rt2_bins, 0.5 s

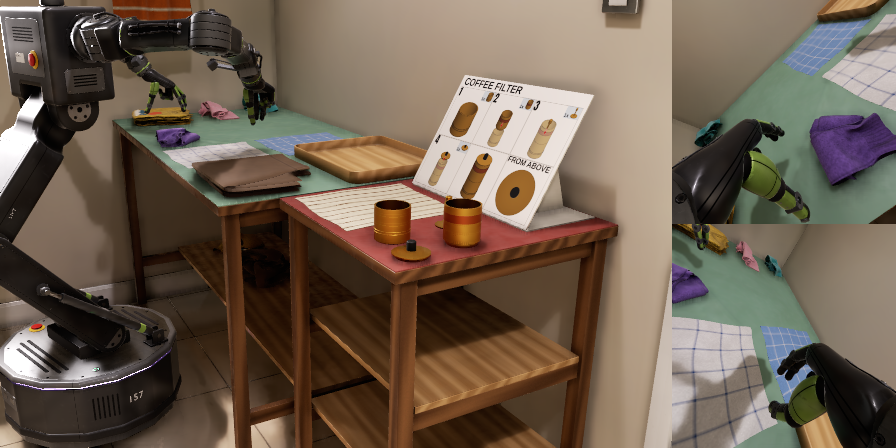R 464 -279 895, 7 5 -100, 87 49 8, 39, tips 15 20 125, 24 74 126, 6 74 125, -10 41 66, -21 39 59. L 444 166 877, 0 0 -100, -90 44 0, 96, tips 15 13 123, 23 -106 124, 6 -107 125, -10 -40 66, -21 -39 59. Base. Camera -856 -1862 1243, 69 66 -31, 69 -72 -1

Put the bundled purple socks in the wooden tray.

0 128 128 128 128 128 128 150 128 128 128 128 128 128 128 128 128 128 128 128 128 128 128 105 77 103 128 127 79 0 128 127 128 128 128 128 128 128 128 128 128 128 128 128 128 128 128 128
